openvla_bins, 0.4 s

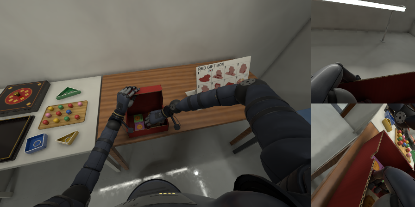R -4 134 777, -6 46 88, -98 15 -14, 76, tips 14 1 124, 20 91 125, 4 92 125, -13 93 122, -28 94 107. L -100 -67 649, 55 -64 54, 0 65 76, 1, tips 16 -39 124, 23 -57 127, 5 -54 125, -13 -51 122, -28 -50 110. Base. Head -9 52. Camera 1488, 0 -62 -78

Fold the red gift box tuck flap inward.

128 128 128 128 128 128 198 128 128 128 128 128 128 128 128 128 128 128 128 128 128 128 129 127 121 82 135 122 58 128 138 128 127 117 127 128 118 128 128 117 128 128 115 128 128 128 128 128 128
